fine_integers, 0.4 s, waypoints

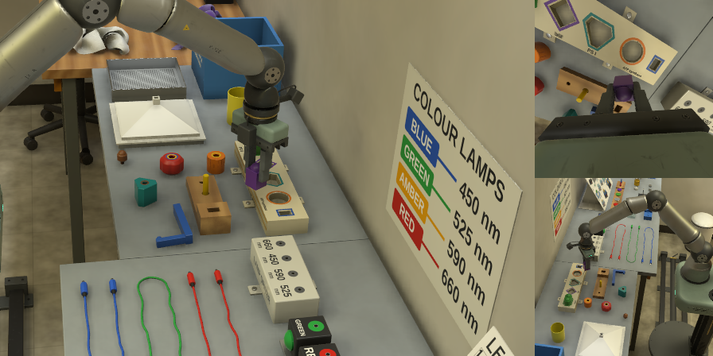R 632 71 106, 0 0 -100, 53 -85 0, 29. Base. Camera 257 -1394 1002, 22 83 -52, 97 -22 6
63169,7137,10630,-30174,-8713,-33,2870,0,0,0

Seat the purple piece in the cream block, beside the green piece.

67409,18896,10320,-29434,-10975,49,1885,-1,-9,0
